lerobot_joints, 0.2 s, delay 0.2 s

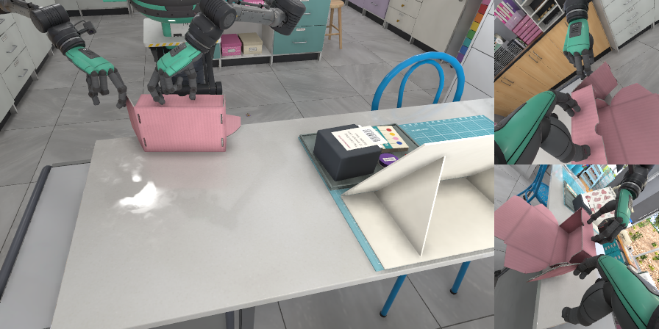R joints 59 77 -54 121 85 -47 -26, 489 -213 870, 24 -4 -97, 47 88 8, 61, tips 15 11 125, 23 87 126, 6 88 125, -9 40 64, -21 39 58. L joints 81 21 -62 77 88 -73 -34, 558 -35 905, 0 -3 -100, -12 99 -3, 59, tips 12 -9 125, 24 -83 125, 6 -83 125, -10 -40 66, -21 -39 60. Torso joints 191. Base. Camera 1272 -10 1284, -74 16 -65, 20 98 2
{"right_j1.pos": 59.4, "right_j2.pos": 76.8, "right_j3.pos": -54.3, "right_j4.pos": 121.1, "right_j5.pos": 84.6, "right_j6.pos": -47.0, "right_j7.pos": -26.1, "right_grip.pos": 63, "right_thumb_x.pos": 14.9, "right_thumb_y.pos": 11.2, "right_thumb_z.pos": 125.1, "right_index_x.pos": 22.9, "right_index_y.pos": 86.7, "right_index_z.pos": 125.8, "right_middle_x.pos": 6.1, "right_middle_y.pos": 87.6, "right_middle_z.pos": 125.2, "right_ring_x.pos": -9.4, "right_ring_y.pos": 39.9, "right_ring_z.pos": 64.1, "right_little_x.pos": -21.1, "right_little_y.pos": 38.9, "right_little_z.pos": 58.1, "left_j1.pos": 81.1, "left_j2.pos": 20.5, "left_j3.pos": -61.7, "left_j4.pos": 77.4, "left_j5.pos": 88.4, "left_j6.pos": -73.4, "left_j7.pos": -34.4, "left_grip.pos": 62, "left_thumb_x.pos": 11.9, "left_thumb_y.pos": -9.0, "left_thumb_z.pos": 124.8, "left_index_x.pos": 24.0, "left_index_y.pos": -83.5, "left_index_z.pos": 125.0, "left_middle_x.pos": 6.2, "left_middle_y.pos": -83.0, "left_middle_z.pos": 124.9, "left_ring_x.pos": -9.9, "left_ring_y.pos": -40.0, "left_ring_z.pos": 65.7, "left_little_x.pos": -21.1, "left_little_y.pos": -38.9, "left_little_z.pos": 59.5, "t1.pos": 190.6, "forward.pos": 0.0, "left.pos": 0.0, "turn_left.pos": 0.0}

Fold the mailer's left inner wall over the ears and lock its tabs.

{"right_j1.pos": 58.2, "right_j2.pos": 78.2, "right_j3.pos": -54.8, "right_j4.pos": 126.9, "right_j5.pos": 79.7, "right_j6.pos": -44.6, "right_j7.pos": -25.2, "right_grip.pos": 69, "right_thumb_x.pos": 14.9, "right_thumb_y.pos": 7.2, "right_thumb_z.pos": 124.1, "right_index_x.pos": 24.8, "right_index_y.pos": 88.7, "right_index_z.pos": 125.3, "right_middle_x.pos": 6.1, "right_middle_y.pos": 86.6, "right_middle_z.pos": 125.2, "right_ring_x.pos": -9.4, "right_ring_y.pos": 39.9, "right_ring_z.pos": 66.1, "right_little_x.pos": -21.1, "right_little_y.pos": 38.9, "right_little_z.pos": 60.1, "left_j1.pos": 79.5, "left_j2.pos": 20.6, "left_j3.pos": -61.4, "left_j4.pos": 76.4, "left_j5.pos": 89.0, "left_j6.pos": -71.9, "left_j7.pos": -36.8, "left_grip.pos": 46, "left_thumb_x.pos": 7.1, "left_thumb_y.pos": -19.1, "left_thumb_z.pos": 122.7, "left_index_x.pos": 24.0, "left_index_y.pos": -83.6, "left_index_z.pos": 125.0, "left_middle_x.pos": 6.2, "left_middle_y.pos": -83.0, "left_middle_z.pos": 124.8, "left_ring_x.pos": -10.0, "left_ring_y.pos": -40.1, "left_ring_z.pos": 65.3, "left_little_x.pos": -21.6, "left_little_y.pos": -39.0, "left_little_z.pos": 59.9, "t1.pos": 189.9, "forward.pos": 0.0, "left.pos": 0.0, "turn_left.pos": 0.0}
